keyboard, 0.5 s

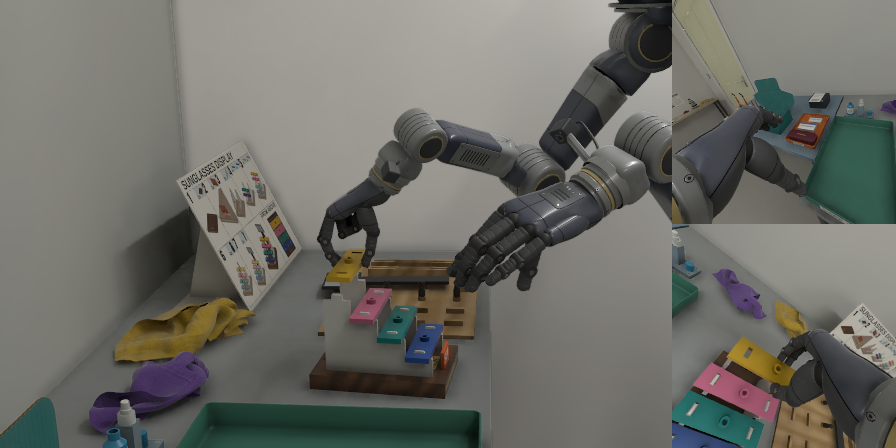R 3 448 1457, -3 100 1, -97 -3 25, 33, tips 15 21 124, 23 70 125, 6 69 125, -10 43 56, -22 42 51. L 166 339 1010, -48 87 10, 74 34 58, 96, tips 15 12 123, 21 -106 124, 4 -106 125, -13 -107 122, -28 -104 102. Base. Camera 1438, -1 26 97, 100 4 0

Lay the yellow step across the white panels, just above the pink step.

R> a2 f14 s11 x15
